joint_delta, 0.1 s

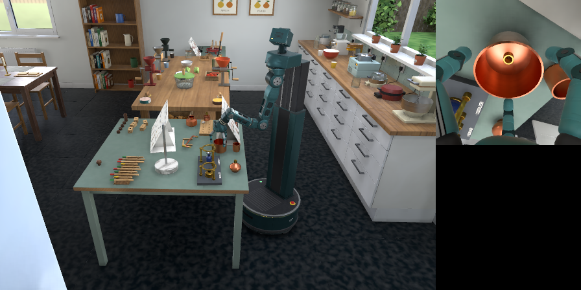R joints 24 6 114 -12 -82 -164, 420 -173 84, 0 0 -100, -74 67 0, 115, tips 0 -66 153, 57 33 153, -57 33 153. Torso joints 675. Base. Camera 1718 1507 1230, -53 -70 -48, -80 60 1

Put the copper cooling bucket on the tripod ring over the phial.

R500490477499534507484t500510501i490494501m509495501 B500500500
